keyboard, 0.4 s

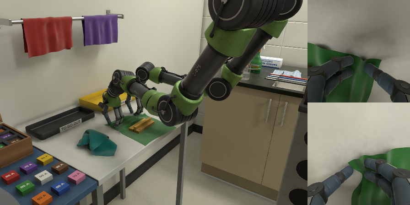R -87 531 1210, 0 100 0, 80 0 -61, 18, tips 0 -18 146, 12 18 147, -12 17 146. L -178 531 1074, 0 100 0, -83 0 55, 19, tips 0 18 145, 12 -17 146, -12 -17 146. Base. Camera 549, 1 37 93, 100 -2 0

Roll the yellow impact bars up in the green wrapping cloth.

R> a7 w6 z19 thumb 0 -4 -1 index 0 8 0 middle 0 10 0 L> a7 w4 z15 thumb 0 9 0 index 0 -6 0 middle 0 -5 0
